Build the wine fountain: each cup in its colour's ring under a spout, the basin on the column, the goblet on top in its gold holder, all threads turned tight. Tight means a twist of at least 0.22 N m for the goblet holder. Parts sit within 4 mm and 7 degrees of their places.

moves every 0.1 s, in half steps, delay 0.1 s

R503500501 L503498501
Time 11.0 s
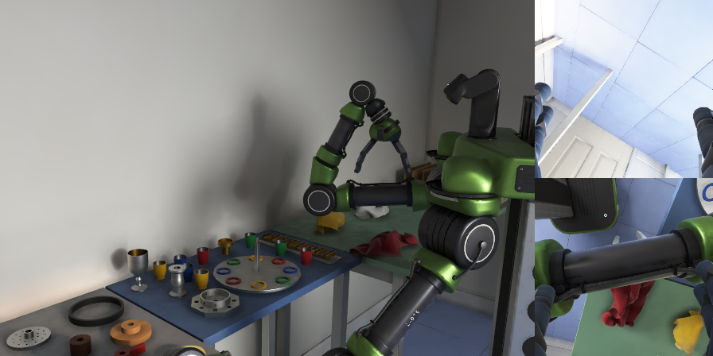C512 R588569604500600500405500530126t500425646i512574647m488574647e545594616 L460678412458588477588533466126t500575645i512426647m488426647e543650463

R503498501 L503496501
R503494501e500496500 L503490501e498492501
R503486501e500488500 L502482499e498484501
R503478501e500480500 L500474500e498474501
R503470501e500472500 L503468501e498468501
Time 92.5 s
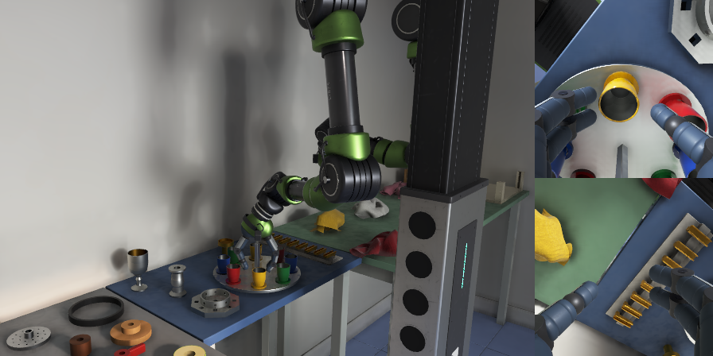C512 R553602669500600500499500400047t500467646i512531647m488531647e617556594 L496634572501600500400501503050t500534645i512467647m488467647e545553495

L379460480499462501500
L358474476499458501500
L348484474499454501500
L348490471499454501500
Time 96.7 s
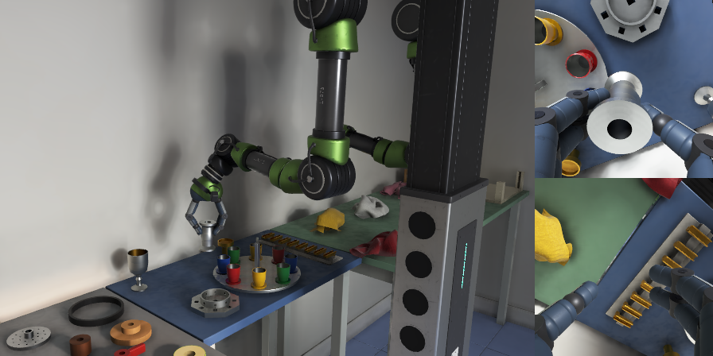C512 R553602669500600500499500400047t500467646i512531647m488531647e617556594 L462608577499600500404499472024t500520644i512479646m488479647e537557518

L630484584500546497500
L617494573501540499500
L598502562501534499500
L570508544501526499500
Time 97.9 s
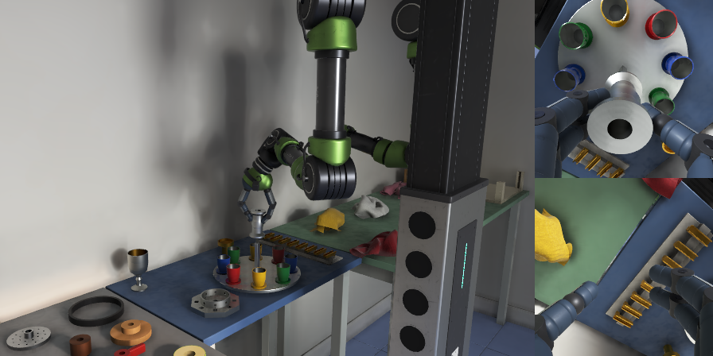C512 R553602669500600500499500400047t500467646i512531647m488531647e617556594 L495606598500600500401500513024t500520644i512479646m488479647e536556513

L500502500
L500506500502500496500
L501510499
L500512497
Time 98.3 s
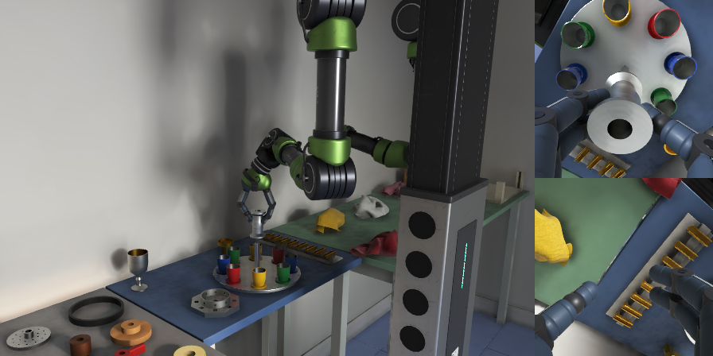C512 R553602669500600500499500400047t500467646i512531647m488531647e617556594 L494606599502600500401502513024t500520644i512479646m488479647e536556514

L502512496
L501512499
L501512499
L501512499
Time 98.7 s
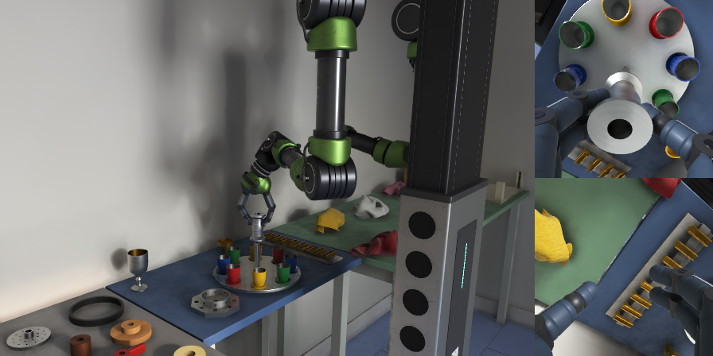C512 R553602669500600500499500400047t500467646i512531647m488531647e617556594 L494609598503600500401503513024t500520644i512479646m488479647e537556514

L501512499
L501512499
L501512499
L501508499
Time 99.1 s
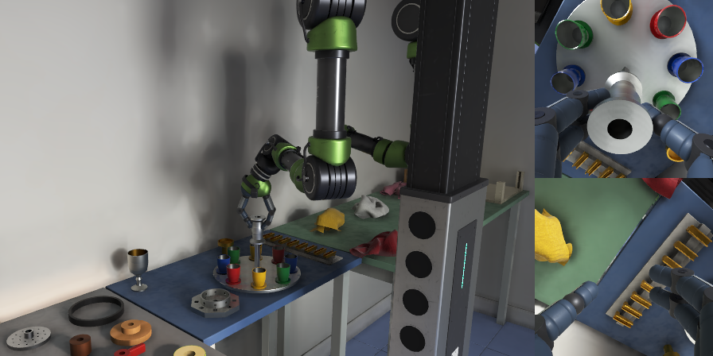C512 R553602669500600500499500400047t500467646i512531647m488531647e617556594 L494612598503600500401503513024t500520644i512479646m488479647e537556514

hold
hold
hold
L501516499
L501534499
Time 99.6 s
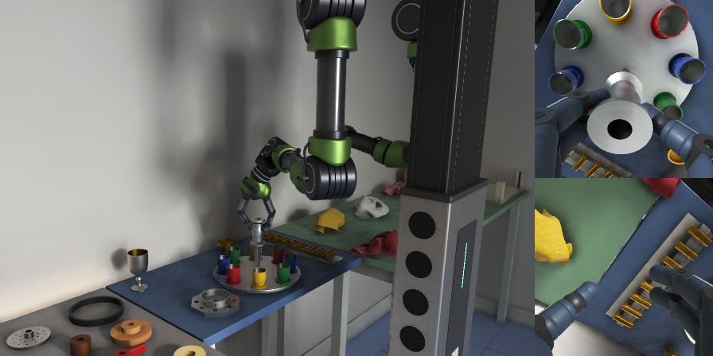C512 R553602669500600500499500400047t500467646i512531647m488531647e617556594 L494613599503600500401503513024t500520644i512479646m488479647e537556514

L500556497
L500566497
L501572499
L501570499
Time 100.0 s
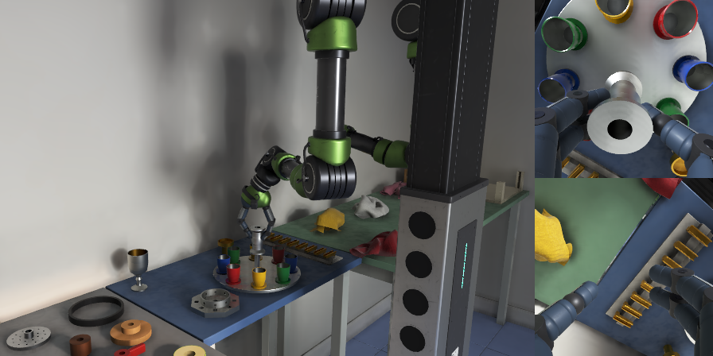C512 R553602669500600500499500400047t500467646i512531647m488531647e617556594 L494619598503600500401503513024t500520644i512479646m488479647e536556514

L503562497
L503550497
L501532499
L501518499
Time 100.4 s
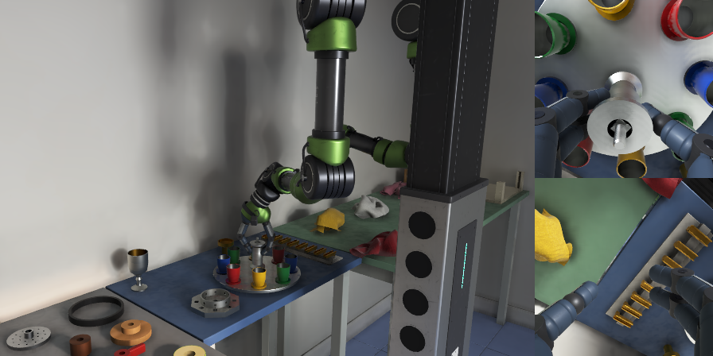C512 R553602669500600500499500400047t500467646i512531647m488531647e617556594 L494633598503600500401503513024t500520644i512479646m488479646e536557516

hold
hold
Lt500487496i500513496
hold
hold
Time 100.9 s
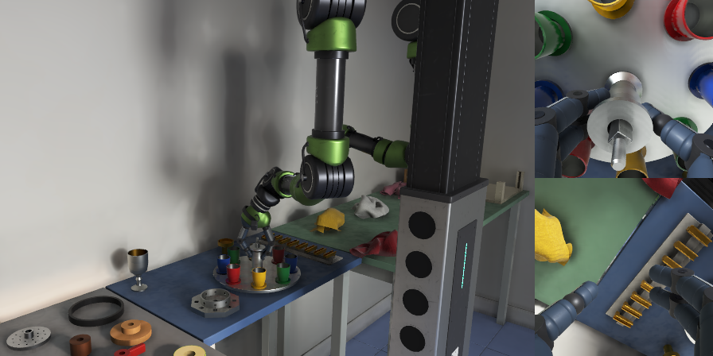C512 R553602669500600500499500400047t500467646i512531647m488531647e617556594 L495635598503600500401503513024t500521645i512479646m488479646e536557516

Lt500493498i500506498m500507498
Lt500499500i500499500m500500501
Lt500501500i500498500m500498500
Lt500502500i500497500m500497500
Lt500504500i500497500m500496500
Lt500508500i500492500m500492500
Lt500514500i500487500m500487499
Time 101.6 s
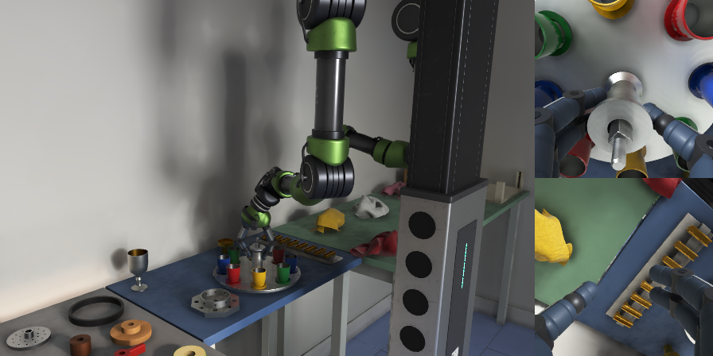C512 R553602669500600500499500400047t500467646i512531647m488531647e617556594 L494635598503600500401503513032t500524645i512476646m488475647e536557516

hold
Lm500493500
hold
L500496497
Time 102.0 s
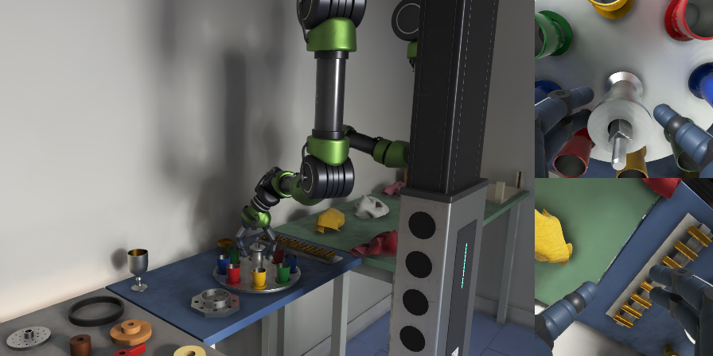C512 R553602669500600500499500400047t500467646i512531647m488531647e617556594 L495635598503600500401503513055t500536645i512464646m488464646e536557516

L500482497
L501464499
L499450496499498501500
L496446490499496501500t500503501i500497501m500498500
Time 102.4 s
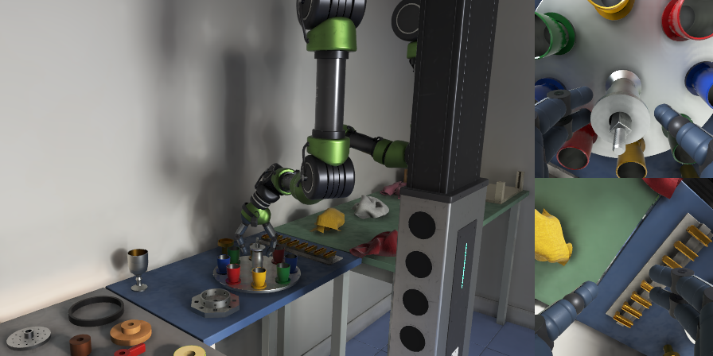C512 R553602669500600500499500400047t500467646i512531647m488531647e617556594 L494631598503600500401503513057t500537645i512464646m488463647e536557516

L484458463499488501500t500511501i500489501m500490500
L469472433500478500500t500516500i500484500m500484500
L450488398499468501500
L438496374500462503500
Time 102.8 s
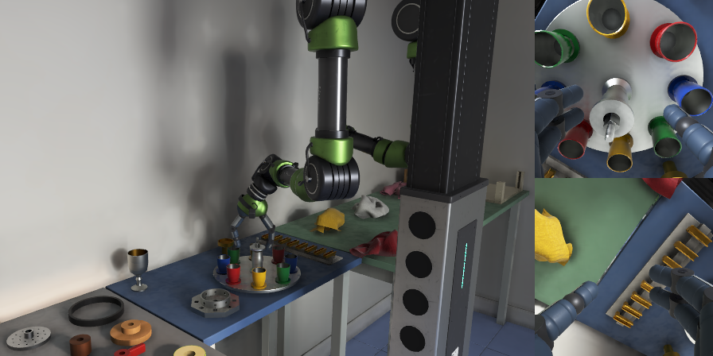C512 R553602669500600500499500400047t500467646i512531647m488531647e617556594 L491625591503600500400503504080t500549646i512452647m488452647e538556512

L431504358500458503500
L430512354498456504500
L431522358497456503500
L435532366497458503500
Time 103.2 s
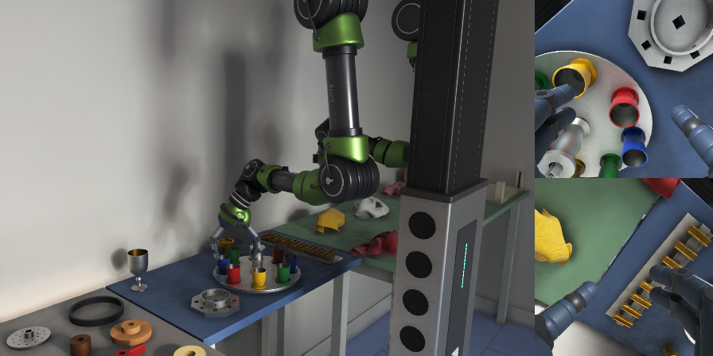C512 R553602669500600500499500400047t500467646i512531647m488531647e617556594 L480625571502600501402502483089t500553645i512447647m488447647e546555504

L445544387498466504500
L460554411498474504500
L474552444498482504500
L487544469499488501500
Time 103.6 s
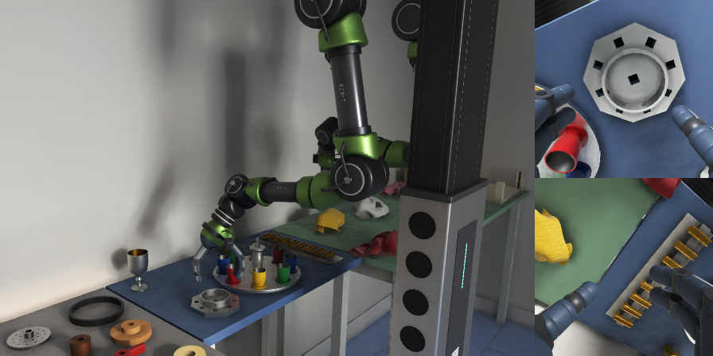C512 R553602669500600500499500400047t500467646i512531647m488531647e617556594 L470633549501600500408501460089t500554645i512447647m488447647e553554506

L493528487
L499514496
hold
hold
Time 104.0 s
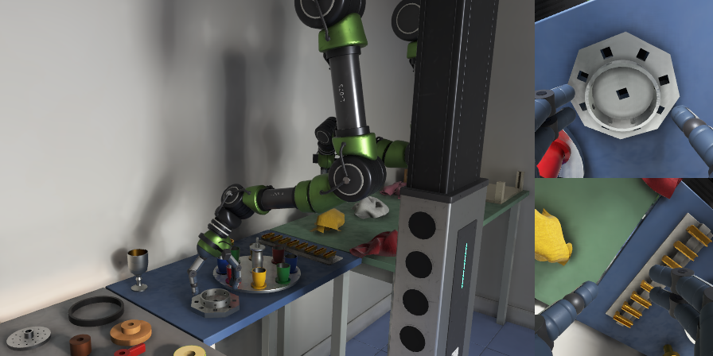C512 R553602669500600500499500400047t500467646i512531647m488531647e617556594 L468638546500600500410500457089t500554645i512447647m488447647e552554508

hold
L501514499
L501528499t500495500i500504500m500504500
L501536499t500494500i500505500
L501532499t500494500i500505500m500504500
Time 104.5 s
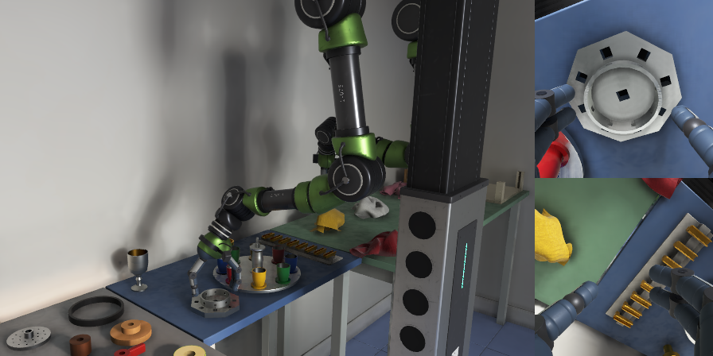C512 R553602669500600500499500400047t500467646i512531647m488531647e617556594 L468639546500600500410500457089t500554645i512447647m488447647e551555509

L501520499t500494500i500505500m500504500
Lt500494500i500505500m500505500
L501502499t500499500i500505500
Li500501500m500505500
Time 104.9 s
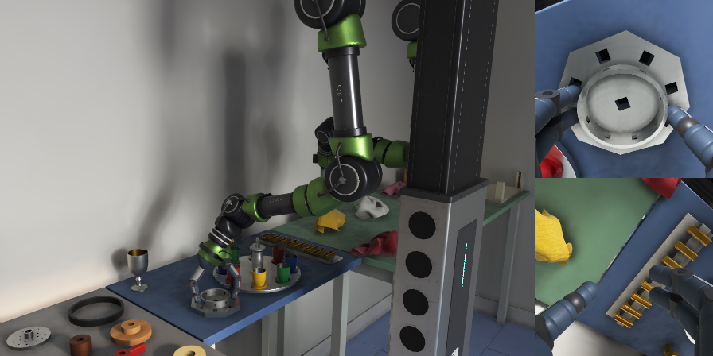C512 R553602669500600500499500400047t500467646i512531647m488531647e617556594 L468645546500600500410500457076t500546645i512454646m488453647e550555510

Lt500495500i500503500m500502500
Lt500485499i500510500m500508500
Lt500477497i500516499m500515499
L501496499t500475496i500519498m500518498
L501482499i500520498m500519498
L501462501
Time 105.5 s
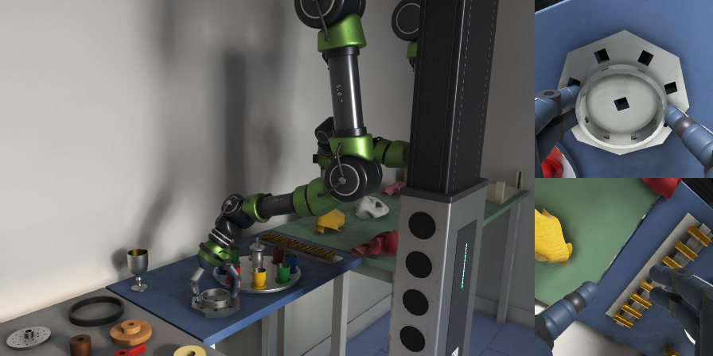C512 R553602669500600500499500400047t500467646i512531647m488531647e617556594 L468645546500600500410500457072t500544645i512455646m488455647e550555510

L505426509
L512398519
L523378542
L534376564
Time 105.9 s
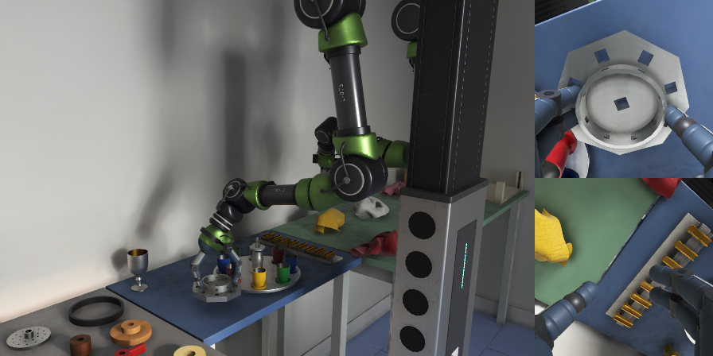C512 R553602669500600500499500400047t500467646i512531647m488531647e617556594 L469632548500600500410500457072t500543645i512455646m488455647e552554507

L547390590
L558412610
L565436626
L569454633
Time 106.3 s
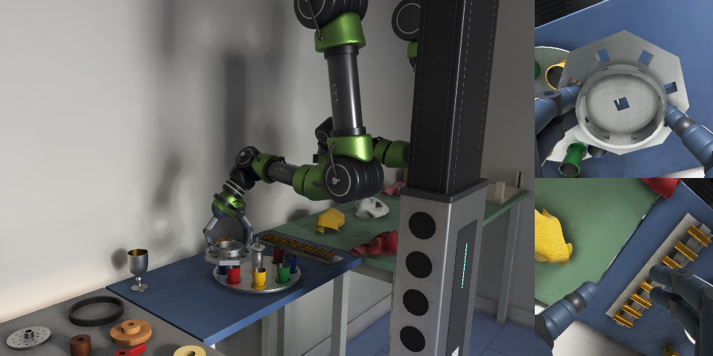C512 R553602669500600500499500400047t500467646i512531647m488531647e617556594 L477614564500600500410499457072t500543645i512455646m488455647e548554504

L569472633
L569484627
L560498612
L550506593
